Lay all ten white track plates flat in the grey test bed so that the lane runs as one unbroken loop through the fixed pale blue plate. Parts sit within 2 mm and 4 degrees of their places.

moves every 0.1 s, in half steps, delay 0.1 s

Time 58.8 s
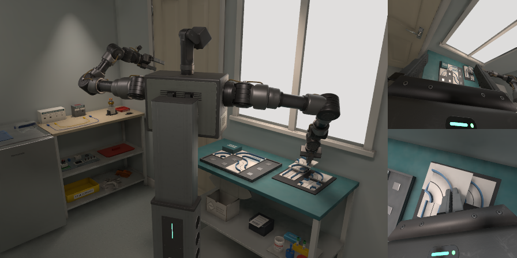C519 R669693675516582554596500472004e654590593 L451565748584536540553459425110e358583691

R406494558
R406500558
R406506558
R409514557
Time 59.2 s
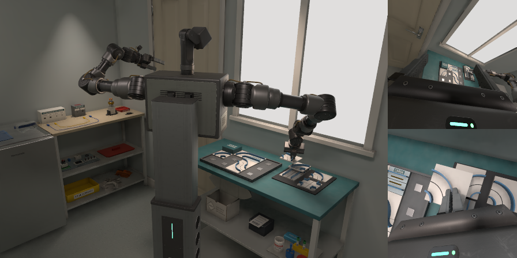C519 R649692687516582554596500472004e654592602 L451565748584536540553459425110e358583692

R412518557e485526578
R417526551e481528577
R428528544e477530572
R445528532
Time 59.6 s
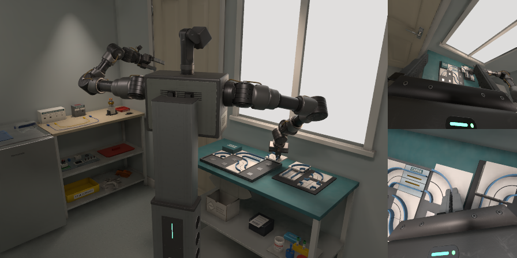C519 R631697699516582554596500472004e651598618 L451565748584536540553459425110e358583691

R458524525
R476520514
R491514505
hold
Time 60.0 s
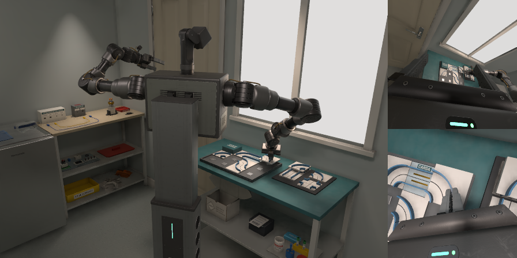C519 R624702703516582554596500472004e647604627 L451565748584536540553459425110e358583691

hold
hold
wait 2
R500506500500500497500
R500512500498500496500
